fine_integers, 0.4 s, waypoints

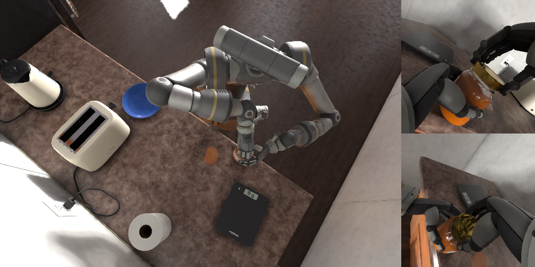R 562 -72 110, 2 3 -100, 100 3 2, 56, tips 6 5 104, 19 73 105, 4 76 105, -11 72 102, -23 71 92. L 562 -76 54, -32 -93 -17, -95 32 1, 67, tips 12 -1 104, 18 -81 105, 3 -81 106, -10 -81 102, -23 -79 90. Camera 796 -287 1011, -33 3 -94, 8 100 0
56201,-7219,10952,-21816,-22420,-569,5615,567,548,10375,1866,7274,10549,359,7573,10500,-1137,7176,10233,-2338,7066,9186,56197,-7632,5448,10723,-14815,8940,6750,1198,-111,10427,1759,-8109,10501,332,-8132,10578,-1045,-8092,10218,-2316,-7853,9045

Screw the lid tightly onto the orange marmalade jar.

56386,-7432,10939,-20884,-23325,-480,5919,716,414,10369,1816,7505,10545,339,7857,10498,-1137,7414,10229,-2338,7266,9186,56406,-7393,5357,11073,-14733,9172,7086,1132,110,10407,1756,-8331,10491,332,-8283,10587,-1039,-8353,10225,-2304,-8005,8959
